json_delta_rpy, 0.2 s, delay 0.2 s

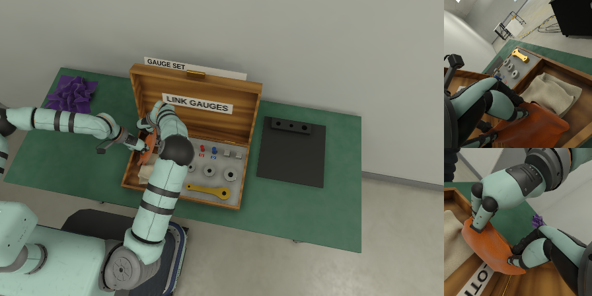R 516 -57 123, 0 0 -100, 0 100 0, 0, tips 13 29 105, 18 41 105, 4 41 105. L 427 -57 122, 0 1 -100, 0 100 1, 0, tips 12 -29 105, 18 -41 105, 3 -42 106. Base. Camera 133 -446 1107, 35 7 -93, 19 -98 0

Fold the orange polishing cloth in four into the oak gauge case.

{"right": {"position": {"x": 0.5, "y": -15.4, "z": -10.7}}, "left": {"position": {"x": -0.1, "y": -16.3, "z": -11.1}, "rotation": {"roll": -0.3, "pitch": 0.1, "yaw": -0.1}}}
